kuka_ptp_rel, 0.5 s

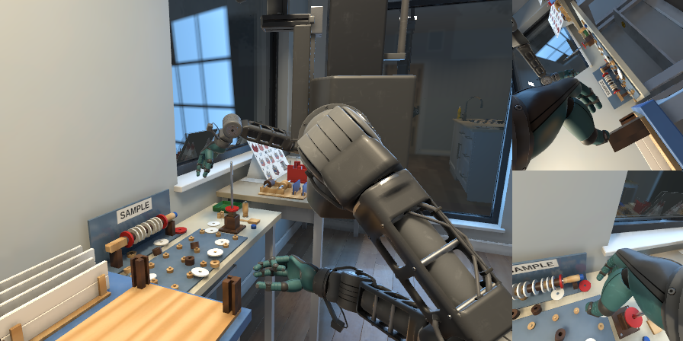R joints -16 66 24 122 50 -77 80, 483 -459 259, 23 35 -91, 64 -76 -13, 31, tips 15 15 124, 15 79 125, 6 43 74, -10 40 66. L joints -44 35 -57 125 -126 -45 21, 188 42 129, 97 23 -2, -23 97 -1, 45, tips 15 -17 124, 24 -77 126, 7 -77 125, -10 -40 66. Torso joints 371. Base. Camera 90 781 557, 14 -97 -22, -99 -15 0

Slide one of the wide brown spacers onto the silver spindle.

R: PTP_REL {A1 27.73, A2 -8.56, A3 -37.27, A4 -6.17, A5 -18.70, A6 -8.11, A7 17.35}
R: GRIP(31.3)
L: GRIP(45.2)
